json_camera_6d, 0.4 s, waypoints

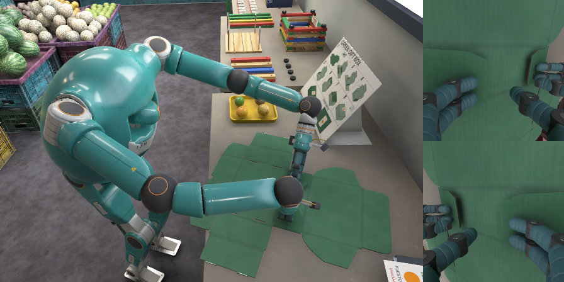R 236 186 948, 24 29 93, -27 94 -22, 39, tips 0 -29 145, 12 27 146, -12 27 146. L 276 119 1028, -19 98 9, -32 3 -95, 39, tips 0 29 146, 12 -27 146, -12 -27 146. Base. Camera 790, -4 -78 -63
{"right": {"position": [0.236, 0.186, 0.948], "rotation": [0.933, 0.197, -0.302, -0.269, 0.938, -0.219], "gripper": 0.039, "thumb": [0.000, -0.029, 0.145], "index": [0.012, 0.027, 0.146], "middle": [-0.012, 0.027, 0.146]}, "left": {"position": [0.276, 0.119, 1.028], "rotation": [0.930, 0.206, -0.305, -0.317, 0.029, -0.948], "gripper": 0.039, "thumb": [0.000, 0.029, 0.146], "index": [0.012, -0.027, 0.146], "middle": [-0.012, -0.027, 0.146]}, "base": [0.000, 0.000, 0.000]}

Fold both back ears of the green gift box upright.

{"right": {"position": [0.235, 0.183, 0.942], "rotation": [0.933, 0.198, -0.302, -0.280, 0.924, -0.260], "gripper": 0.030, "thumb": [0.000, -0.024, 0.145], "index": [0.012, 0.022, 0.147], "middle": [-0.012, 0.022, 0.147]}, "left": {"position": [0.277, 0.112, 1.027], "rotation": [0.933, 0.203, -0.297, -0.318, 0.081, -0.945], "gripper": 0.030, "thumb": [0.000, 0.024, 0.145], "index": [0.012, -0.023, 0.146], "middle": [-0.012, -0.023, 0.146]}, "base": [0.000, 0.000, 0.000]}
